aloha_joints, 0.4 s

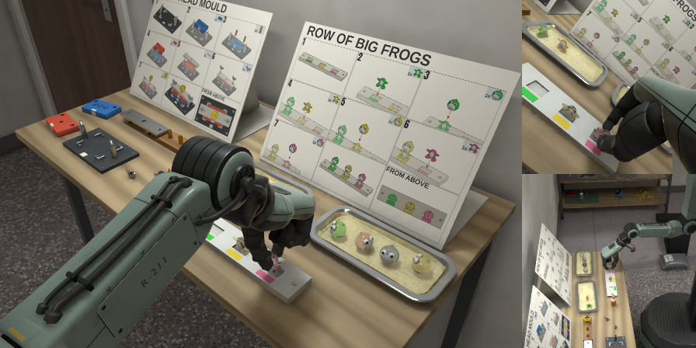R joints -18 -6 106 -3 -63 5, 516 151 48, 0 0 -100, 97 23 0, 2, tips 20 42 149, 22 70 150, 8 54 76, -14 51 67. Torso joints 751. Camera 197 -237 551, 50 65 -57, 77 -63 -3
[-0.313, -0.107, 1.848, -0.057, -1.094, 0.095, 0.01, 0.020, 0.042, 0.149, 0.022, 0.070, 0.150, 0.008, 0.054, 0.076, -0.014, 0.051, 0.067, 0.751]

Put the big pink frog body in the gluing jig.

[-0.315, -0.103, 1.822, -0.063, -1.083, 0.098, 0.00, 0.021, 0.051, 0.146, 0.023, 0.061, 0.147, 0.008, 0.053, 0.076, -0.014, 0.051, 0.068, 0.751]
